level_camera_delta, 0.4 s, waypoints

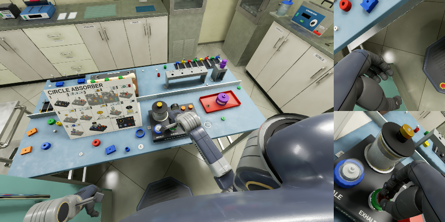R 35 651 342, 0 100 0, -35 0 94, 5, tips 15 35 124, 24 53 125, 7 55 125, -10 41 60, -22 41 54. L -279 645 -30, 15 88 -44, 28 -47 -84, 40, tips 15 -19 124, 21 -74 125, 4 -74 126, -12 -75 122, -27 -77 109. Base. Head -18 56. Camera 738, 0 83 55, 100 0 0

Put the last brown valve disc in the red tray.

R501486500500500500495t500505499i499498500m500498499r500500499l500500499 L500500500500500500501t500501500i500501500m500500500r500500500l500500500 B500500500
